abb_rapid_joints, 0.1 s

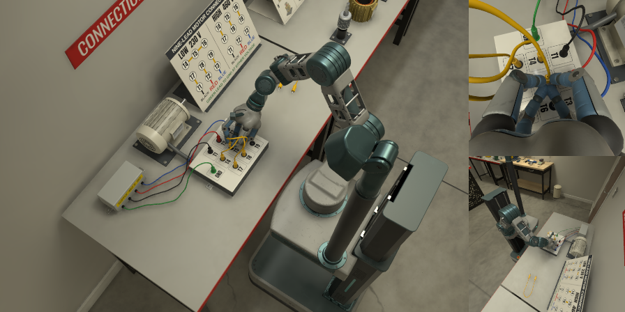R joints 95 -85 29 116 -41 24 71, 430 -24 74, 15 58 -80, 54 -73 -43, 6, tips 0 -15 155, 20 0 156, 0 10 154, -8 0 154. Torso joints 580. Base. Camera -76 613 1539, 29 -36 -89, -83 -55 -5
MoveAbsJ [94.7,-84.7,29.2,116.3,-41.2,24.3,71.0], vmax, fine, tool0;
g_MoveTo 5.7;
Set_thumb [0.0,-14.6,155.2];
Set_index [20.0,0.0,156.2];
Set_middle [0.0,10.1,153.7];
Set_ring [-7.7,0.0,153.8];
Set_torso [579.9];
Set_base [0.0,0.0,0.0];

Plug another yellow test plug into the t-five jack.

MoveAbsJ [94.4,-84.7,30.0,116.3,-40.7,23.5,70.6], vmax, fine, tool0;
g_MoveTo 0.0;
Set_thumb [0.0,-7.4,152.1];
Set_index [5.8,0.0,149.1];
Set_middle [0.0,0.9,148.6];
Set_ring [1.5,0.0,148.6];
